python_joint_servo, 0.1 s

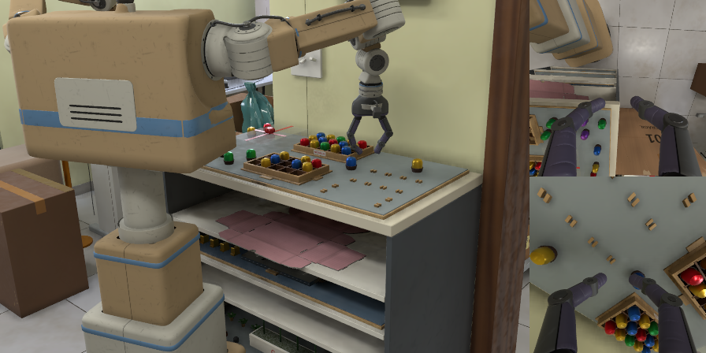R joints 109 47 -125 84 -64 14 12, 447 -404 75, 8 5 -100, -42 91 1, 30, tips 0 -23 146, 0 23 146. L joints 129 39 -115 127 -73 24 71, 316 259 186, 0 0 -100, 26 97 0, 35, tips 0 26 147, 0 -25 146. Torso joints 552. Base. Camera -1097 -814 550, 86 40 -32, 40 -91 -4
right.servo_j([1.904, 0.819, -2.185, 1.471, -1.122, 0.242, 0.215])
right.gripper.move(0.030)
right.move_thumb(0.000, -0.023, 0.146)
right.move_index(0.000, 0.023, 0.146)
left.servo_j([2.260, 0.675, -2.002, 2.220, -1.269, 0.422, 1.237])
left.gripper.move(0.035)
left.move_thumb(0.000, 0.026, 0.147)
left.move_index(0.000, -0.025, 0.146)
torso.move(0.552)
base.move(0.000, 0.000, 0.000)

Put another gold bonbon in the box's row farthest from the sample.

right.servo_j([1.870, 0.849, -2.180, 1.259, -1.130, 0.298, -0.002])
right.move_thumb(0.000, -0.023, 0.145)
left.servo_j([2.262, 0.674, -2.001, 2.219, -1.270, 0.425, 1.237])
left.move_index(0.000, -0.025, 0.147)
torso.move(0.551)
